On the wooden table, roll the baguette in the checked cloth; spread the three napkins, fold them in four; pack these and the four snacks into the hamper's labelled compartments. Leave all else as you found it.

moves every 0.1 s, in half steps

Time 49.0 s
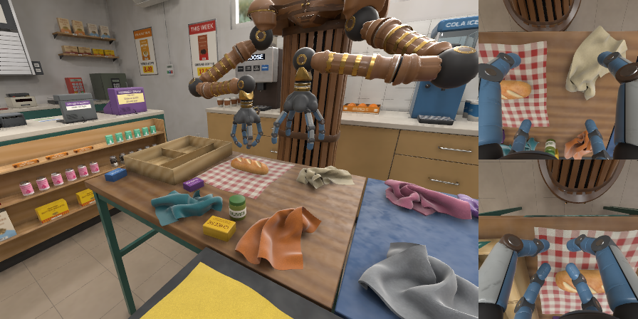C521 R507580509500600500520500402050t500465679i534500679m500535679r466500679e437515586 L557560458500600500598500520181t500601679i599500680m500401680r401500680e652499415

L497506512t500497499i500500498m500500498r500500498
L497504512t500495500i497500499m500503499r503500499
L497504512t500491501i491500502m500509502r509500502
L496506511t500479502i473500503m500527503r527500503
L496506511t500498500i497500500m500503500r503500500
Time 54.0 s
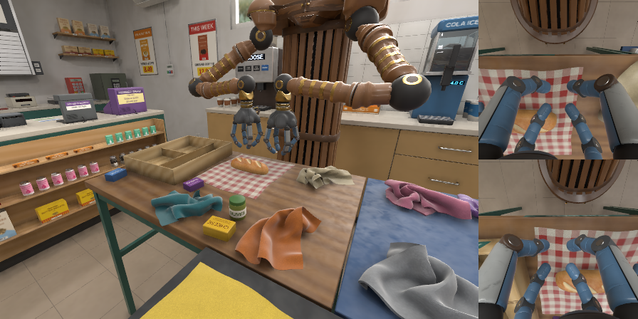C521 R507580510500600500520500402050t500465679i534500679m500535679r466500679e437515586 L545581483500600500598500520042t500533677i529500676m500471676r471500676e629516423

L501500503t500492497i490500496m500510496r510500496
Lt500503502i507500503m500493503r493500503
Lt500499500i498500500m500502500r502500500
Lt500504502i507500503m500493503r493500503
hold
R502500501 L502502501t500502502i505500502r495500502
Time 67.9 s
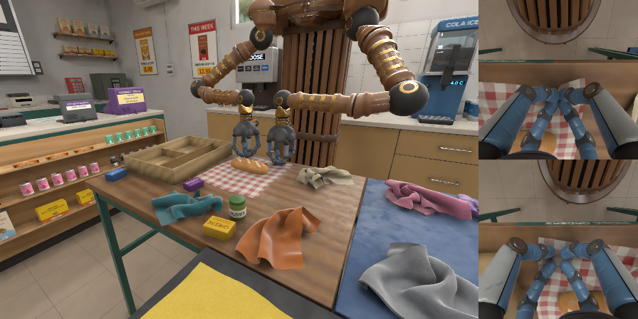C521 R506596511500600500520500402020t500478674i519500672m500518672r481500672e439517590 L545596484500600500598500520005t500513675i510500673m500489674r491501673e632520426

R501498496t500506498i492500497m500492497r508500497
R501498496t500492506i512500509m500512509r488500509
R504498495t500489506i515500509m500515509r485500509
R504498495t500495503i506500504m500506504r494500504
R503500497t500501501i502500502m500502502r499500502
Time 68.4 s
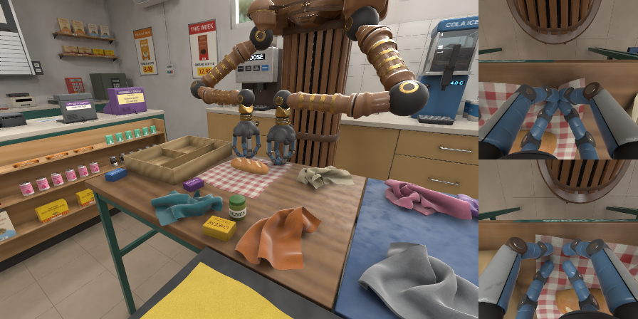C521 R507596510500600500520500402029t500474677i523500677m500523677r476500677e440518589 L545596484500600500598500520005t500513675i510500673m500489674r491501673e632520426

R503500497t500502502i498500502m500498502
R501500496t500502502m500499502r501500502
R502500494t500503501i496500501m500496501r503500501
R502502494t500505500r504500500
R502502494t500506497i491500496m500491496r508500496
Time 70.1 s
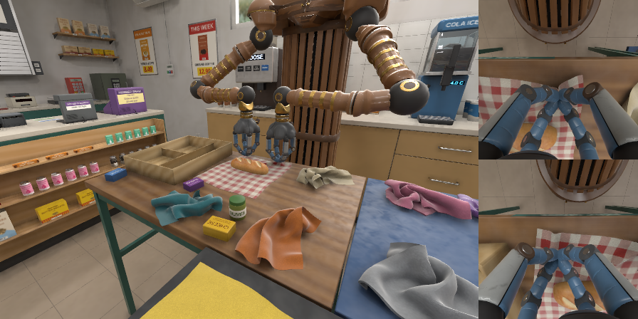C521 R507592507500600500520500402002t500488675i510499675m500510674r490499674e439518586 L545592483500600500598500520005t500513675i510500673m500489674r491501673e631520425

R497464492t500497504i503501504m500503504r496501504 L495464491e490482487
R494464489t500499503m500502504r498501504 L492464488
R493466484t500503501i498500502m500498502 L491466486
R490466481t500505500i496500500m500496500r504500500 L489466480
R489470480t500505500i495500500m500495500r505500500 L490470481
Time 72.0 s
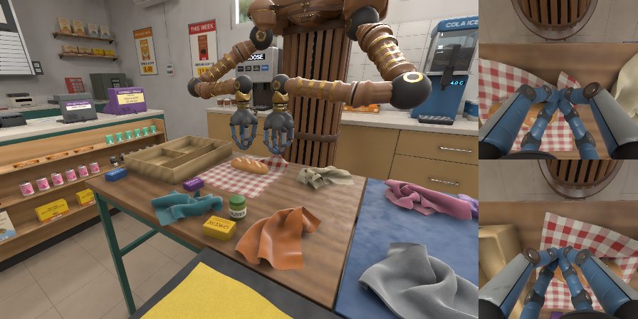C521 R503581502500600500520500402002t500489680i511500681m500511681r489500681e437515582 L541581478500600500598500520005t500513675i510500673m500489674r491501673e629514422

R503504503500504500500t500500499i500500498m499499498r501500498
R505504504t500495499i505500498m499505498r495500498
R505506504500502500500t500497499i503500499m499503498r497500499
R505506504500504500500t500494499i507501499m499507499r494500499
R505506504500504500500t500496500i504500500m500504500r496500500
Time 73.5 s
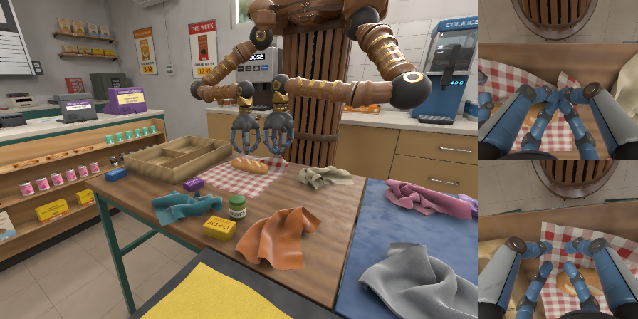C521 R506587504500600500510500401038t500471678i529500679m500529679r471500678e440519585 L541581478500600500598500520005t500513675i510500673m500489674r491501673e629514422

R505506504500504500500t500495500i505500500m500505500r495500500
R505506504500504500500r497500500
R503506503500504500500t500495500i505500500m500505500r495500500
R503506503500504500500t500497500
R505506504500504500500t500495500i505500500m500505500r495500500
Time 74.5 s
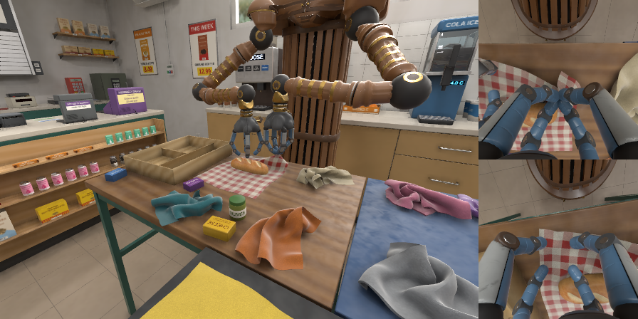C521 R507591506500600500503500400064t500458679i542500679m500542679r458500679e442521587 L541581478500600500598500520005t500513675i510500673m500489674r491501673e629514422

R503502503t500497500i503500500m500503500r497500500
R503504503500502500500
R503512503
R502520501
R502518501
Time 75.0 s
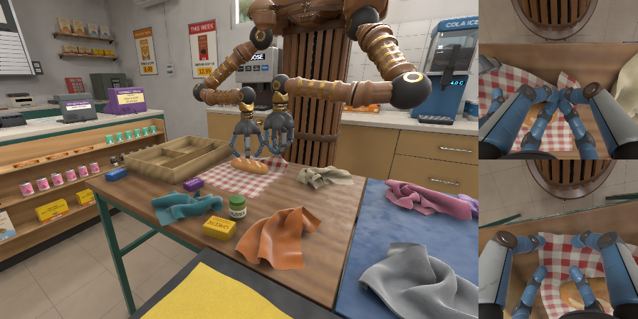C521 R507594506500600500502500400070t500455679i545500679m500545679r455500679e443522588 L541581478500600500598500520005t500513675i510500673m500489674r491501673e629514422

R502512501
R502508501
R502506501
hold
hold
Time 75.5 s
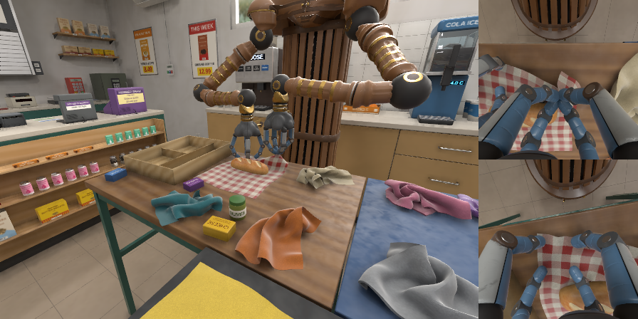C521 R507596506500600500502500400069t500455679i545500679m500544679r455500679e443523588 L541581478500600500598500520005t500513675i510500673m500489674r491501673e629514422

hold
R503504499t500506499i492500498m500491498r508500498
Rt500512496i483500494m500483494r517500494
R501502498t500516494i478500491m500478491r522500491
R501500496t500512495i482500493m500482493r518500493
Rt500508498r510500497
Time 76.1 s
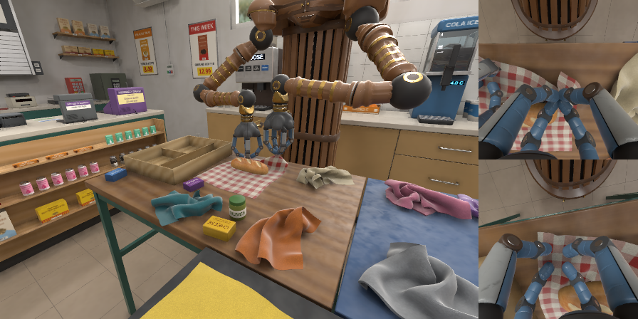C521 R507596505500600500502500400030t500472673i522500670m500522670r478500670e443523587 L541581478500600500598500520005t500513675i510500673m500489674r491501673e629514422

R503498499t500505500i495500500r505500500
R503498499t500490506i514500509m500514509r486500509
R503500499t500493506i512500509m500513509r488500508
R503500499t500495503i507500504m500508505r493500504
R503500499t500498502i502500502m500502502r498500502
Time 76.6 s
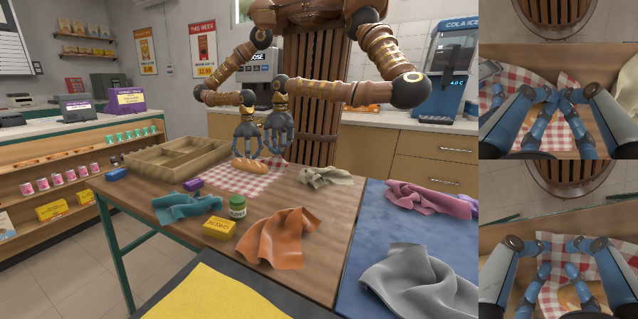C521 R508596505500600500502500400042t500468678i530500677m500530678r470500677e444523586 L541581478500600500598500520005t500513675i510500673m500489674r491501673e629514422

R503502497t500503501i498500501m500497501r502500501
hold
R501502496t500504501i497500501m500496501r503500501
Rt500505500i496501500m500496500r504500500
R501502498t500505500i496501500m500496500r504501500
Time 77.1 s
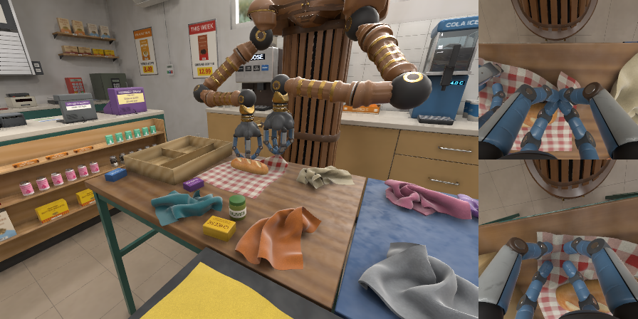C521 R508596504500600500502500400032t500474679i526500678m500525679r474499678e444524586 L541581478500600500598500520005t500513675i510500673m500489674r491501673e629514422

R503502499t500505500i496501500m500496500r504501500
R503502499t500503499i497500499m500496499r503501499
R501502498t500508496i488500495m501488494r512500495
R501502498t500513493i481500490m500480489r519500490
R503500497t500513494i481500490m500481490r519500490
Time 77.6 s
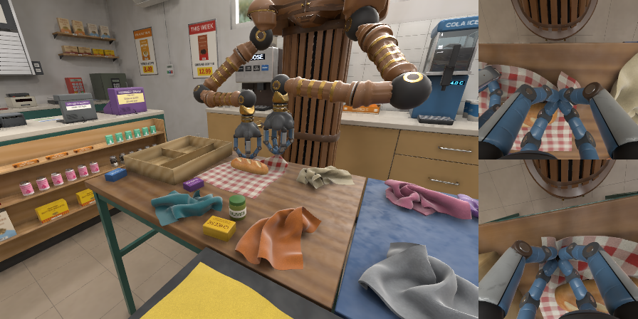C521 R508596503500600500502500400005t500485674i512500673m500510672r488500673e444524585 L541581478500600500598500520005t500513675i510500673m500489674r491501673e629514422

Ri489500493m500489494
Ri491500495
Rm500491495
Rt500507496i490500495
Rr511499494
hold
Ri490500494
R502500501m500490495
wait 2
Rt500508496
Ri489500494
R502496501 L502498501
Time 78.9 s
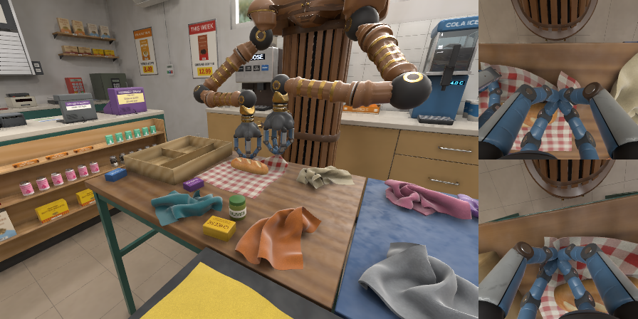C521 R508596503500600500502500400003t500486675i511500674m500509673r488500674e444524585 L541581478500600500598500520005t500513675i510500673m500489674r491501673e629514422

R500492500500498500500m500490494r512500494 L500498500
R500486500500496500500r512500493 L497496497
R500480500500496500500t500509495 L495494496
R498476499500496500500i488500493m500489493r512500493 L496492494
R496474499500494500500 L494492493
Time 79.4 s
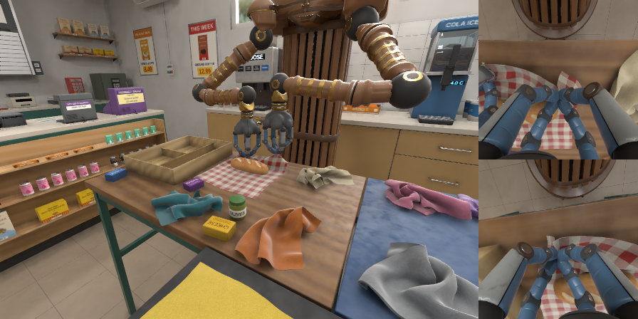C521 R507591502500600500506500400003t500486675i511500674m500509673r488500674e443522584 L540580476500600500598500520005t500513675i510500673m500489674r491501673e628514421

R497474497500492500500 L495492491
R496474494500494500500r513500493 L495494491
R494474493500494500500 L495494491
R490474492500494500500 L495494491
R489476489500494500500 L495492491
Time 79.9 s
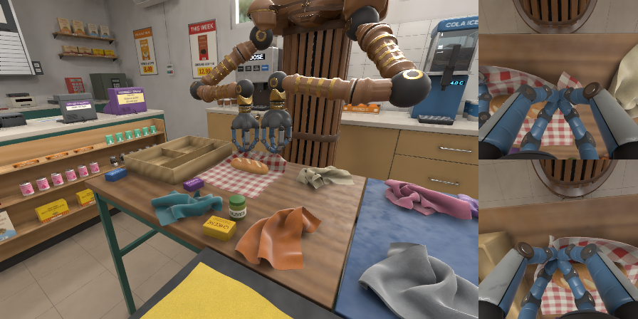C521 R505584500500600500512500401004t500486676i511500674m500509673r488500675e440519582 L538578474500600500598500520005t500513675i510500673m500489674r491501673e627513421

R492478488499492502500 L495492491
R492480488 L496494490
R490482487500496500500 L496494490
R487484484500496500500 L495494491
R490486483500496500500 L495494491
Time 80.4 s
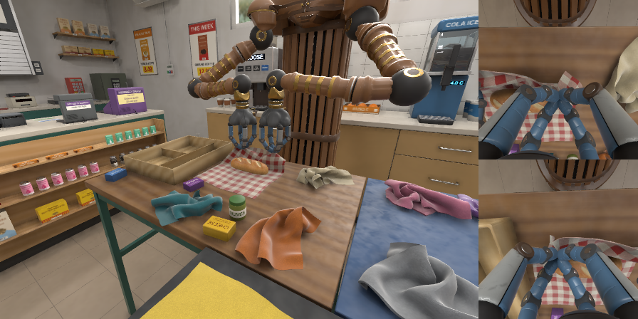C521 R502579496500600500517500401004t500486676i511500674m500509673r488501675e438516578 L536576471500600500598500520005t500513675i510500673m500489674r491501673e626511420

R489488480 L493496491
R488490482500498500500 L494496489
R488492482500496500500 L495496491
R490494483 L496496494
R492496488 L500496496
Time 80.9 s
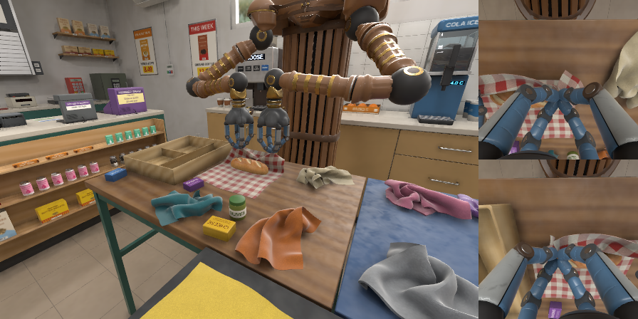C521 R498577491500600500519500402004t500486676i511500674m500509673r488501675e437514575 L534576468500600500598500520005t500513675i510500673m500489674r491501673e625511420

R496496494 L501498498
L500498500
hold
hold
hold
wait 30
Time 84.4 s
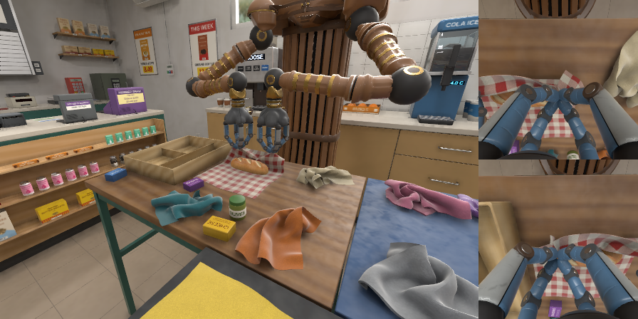C521 R497577491500600500519500402004t500486676i511500674m500509673r488501675e437514575 L533575468500600500598500520005t500513675i510500673m500489674r491501673e625510419

R501498498503500499500 L501498498503500499500
R498498495503500497500 L498500495503500497500
R493498491506500496500 L494500489506500496500
R488496487511500494500 L491500484511500494500
R486496481514500491500 L489500480514500491500
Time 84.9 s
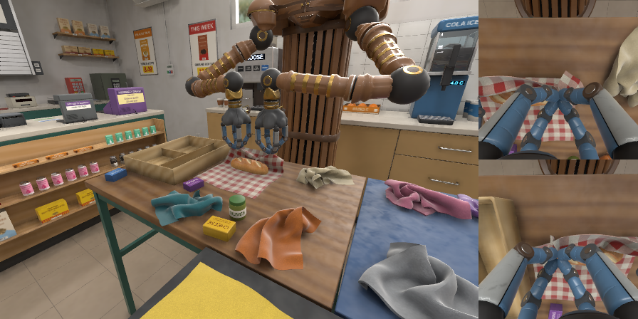C521 R495577488505600507519506402004t500486676i511500674m500509673r488501675e437513572 L532576465505600507598494520005t500513675i510500673m500489674r491501673e624510419

R485496479517500490500 L486500477514500491500e483490495
R487498480517500490500e499486461 L486502477514500491500
R489498480515498489500e489470457 L487504478514500491500
R487500480515500489500e486460454 L489504478516500491500
R487502480515500489500e495472455 L487504478517500490500
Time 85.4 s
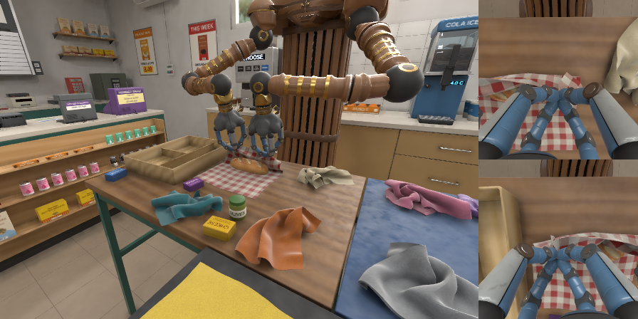C521 R491577483515596523521519404004t500486676i511500674m500509673r488501675e435507561 L528577459514596522597482518005t500513675i510500673m500489674r491501673e619509419

R489506480517500490500 L487508478517500490500
R489512480517500490500 L487512480517500490500
R488514482514500491500 L489514480515500489500
R490516483514500491500e507486455 L490514483515500489500
R491516484514500491500e503472449 L491516484514500491500
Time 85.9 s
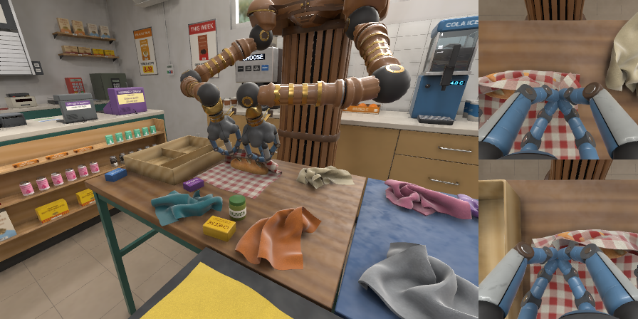C521 R488580478525589538524532408004t500486676i511500674m500509673r488501675e436505550 L524580454525589537594468513005t500513675i510501673m500489674r491501673e611509420

R491516486514500491500e509482452 L491518484514500491500
R492516488514500491500e516500459 L493518486514500491500
R494516489511500494500e518506466 L494516489512500492500
R496510494506500496500e513506477 L496512494508500497500
R499506497503500497500e509502484 L499506497503500499500
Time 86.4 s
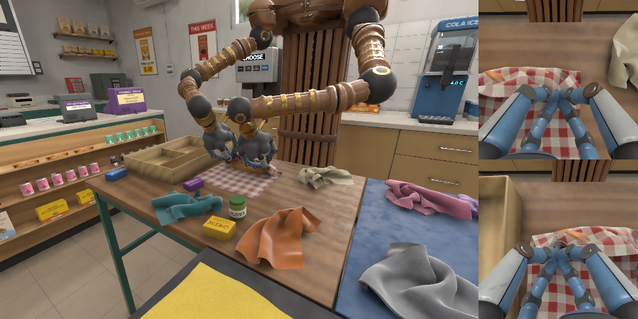C521 R486584475531582547527540412004t500486676i511500674m500509673r488501675e439503541 L522585451531582547591460509005t500513675i510501673m500489674r491501673e604510423

L502500501501500498500
hold
hold
hold
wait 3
R501498503502500501500t500508495i489500493m500490494r511499493 Lt500494497i491499495m500510494r508499495
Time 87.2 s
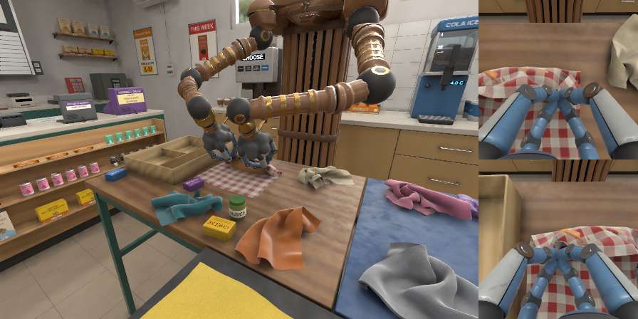C521 R486585475532582547527540412004t500486676i511500674m500509673r488501675e439503540 L522585451532582547591459509005t500513675i510501673m500489674r491501673e603510423

Rt500502499i497500498m500498499r503499498 Lt500500499i499499499m500502499r500499500
Rt500493502i509500503m500510503r492500502 Lt500508503i510499504m500491503r489499504
Rt500489503i514500504m500516505r486500504 Lt500512504i515499505m500486505r484499506
Rt500489503i514500505 Li514500505
Ri508500503
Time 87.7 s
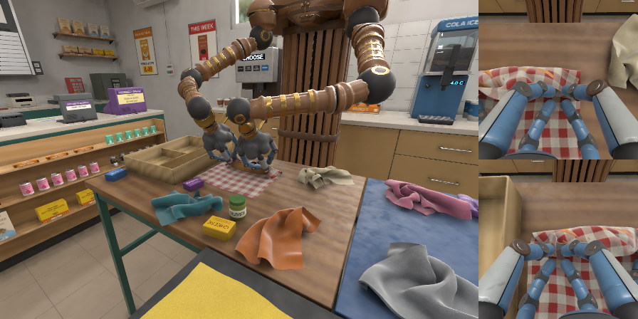C521 R486585475531582548527541413027t500476678i523500678m500522678r477500678e440503540 L522585451532582547591459509027t500524678i523500678m500478678r478500678e603510423

Rt500498500
Li501500500
Lm500499500r499500500
hold
hold
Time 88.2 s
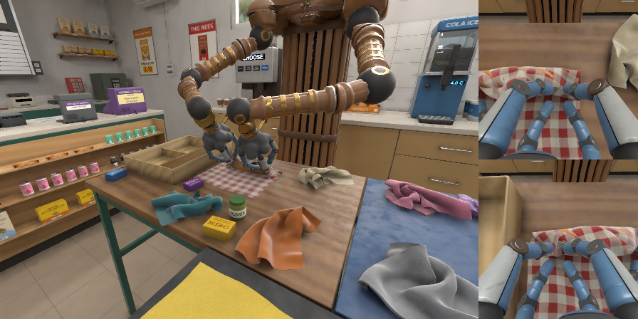C521 R486585475531582548527541413032t500474678i526500679m500525679r474500679e440503540 L522585451532582547591459509031t500526679i526500679m500475679r475500679e603510423

hold
hold
hold
hold
R501496496498500499500 L499498497
R497496492497500501500t500499500i502500499m500502500r498500500 L497496492497500501500t500502500i502500500m500498500r498500500
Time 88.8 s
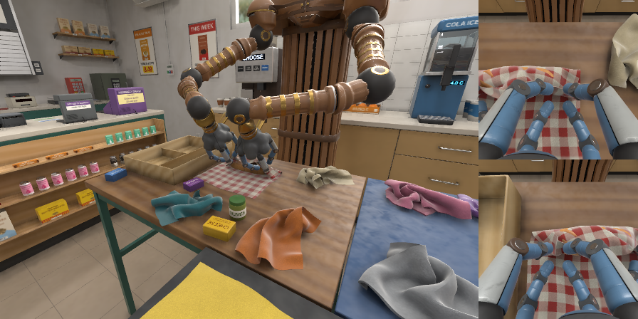C521 R486584474532582547527540412032t500474678i526500679m500525679r474500679e440503540 L522584450532582547591459509032t500526679i526500679m500474679r474500679e602510423

R491494486494500504500 L491492484494500504500
R486490477491500505500t500497500i503500500m500503500r497500500 L488490476493500506500t500503500i503500500m500497500r497500500
R481486471491500507500m500503500 L486488471491500507500
R480484468488500508500t500497500i503500500m500503500r497500500 L482486469488500508500t500503500i503500500m500497500r497500500
R482484469486500509500t500497500i503500500m500503500r497500500 L482484469486500509500t500503500i503500500m500497500r497500500e494476487
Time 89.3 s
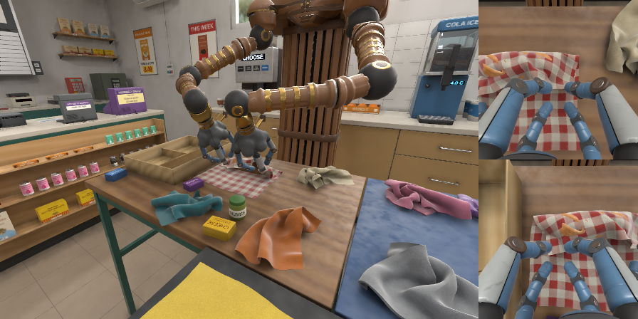C521 R480582466526588540525534409039t500470678i529500679m500529679r471500679e439500538 L517582442527588540593466513040t500530679i529500679m500471679r471500679e602506421

R483484472483500510500t500497500i503500500m500503500r497500500 L484482470483500510500i503500500m500497500r497500500e499474487
R484482474482500512500t500496500i504500500m500504500r496500500 L486482471482500512500t500504500i504500500m500496500r496500500e504480489
R484480474482500512500 L487482473482500512500t500503500e509482489
R484480476480500511500t500496500i505500500m500505500r495500500 L489482474482500512500t500505500i505500500m500495500r495500500
R482480475480500511500 L487480473481500514500t500502500i503500500m500497500r497500500
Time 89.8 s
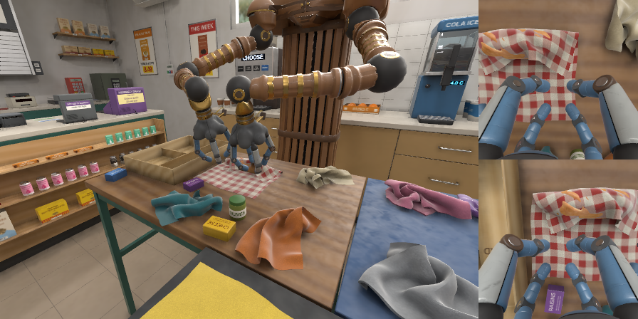C521 R475577458516596524522520405050t500465678i535500678m500535679r465500679e436496541 L512577433516596524596479517051t500536679i535500679m500465679r465500679e604501418

R483480478480500511500t500495500i506500500m500506500r495500500e489480506 L486480475480500513500t500505500i506500500m500494500r494500500
R485480479480500511500t500497500i503500500m500503500 L488482476480500511500t500502500i503500500m500497500r497500500
R487480480481500514500t500495500i505500500m500505500r494500500 L490480477482500512500t500506500i506500500m500494500r494500500
R486480481482502512500r496500500 L491480479482500512500t500503500i503500500m500497500r497500500
R489482485483500510500t500495500i505500500m500505500r495500500 L493480480482500512500t500505500i505500500m500495500r495500500
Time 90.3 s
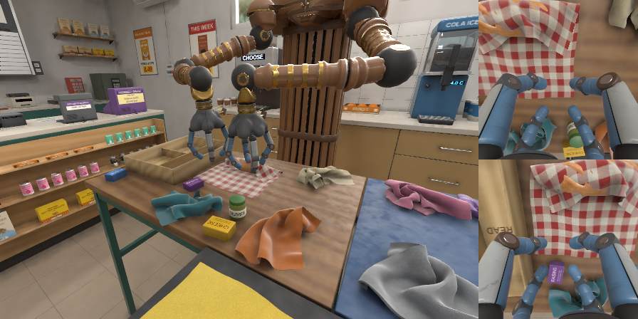C521 R469572452505600507520506402063t500459678i541500679m500541679r458500679e432491544 L508573426505600507598494519063t500541679i541500679m500459679r459500679e608497415

R490484487486500509500 L493484484486500509500t500502500r497500500
R495488491489500506500i503500500m500503500r497500500 L497488490491500507500t500503500i503500500m500497500r497500500
R497492497494500504500 L500492496494500504500
R500496500497500503500
hold
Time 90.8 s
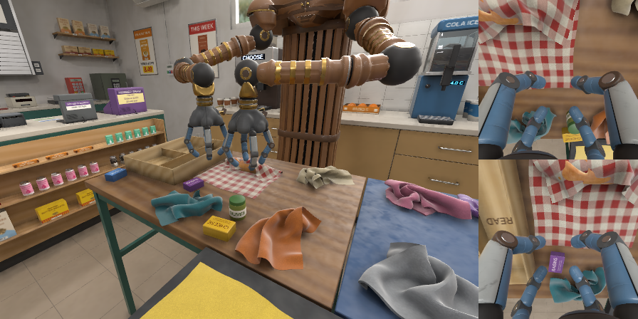C521 R468570449500600500520500402069t500456678i544500679m500544679r455500679e431490547 L507570424500600500598500520069t500545679i544500679m500456679r456500679e610496414

hold
R502508501 L504508501
R501518503 L504520500
R503536503 L504536500e498512506
R503552503e510522496 L505550498e499518508
